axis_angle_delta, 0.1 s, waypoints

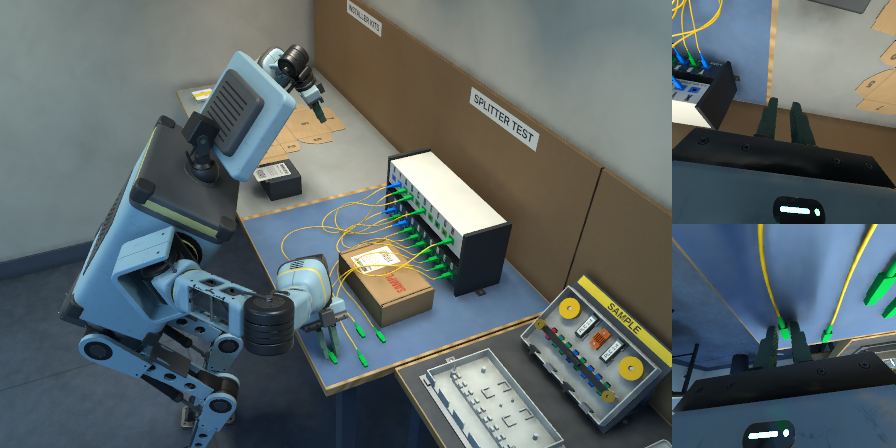R 439 -302 15, 19 -46 -87, 92 39 0, 19. L 448 417 275, 37 11 -92, -29 96 0, 19. Base. Camera 391 -1278 1149, 5 79 -61, 100 -6 0

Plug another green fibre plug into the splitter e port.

right rotation: 0.33 0.00 -0.94 0.6; gripper: 0.0
left position: 0.1 0.0 0.0
base: 0.0 -0.1 0.1
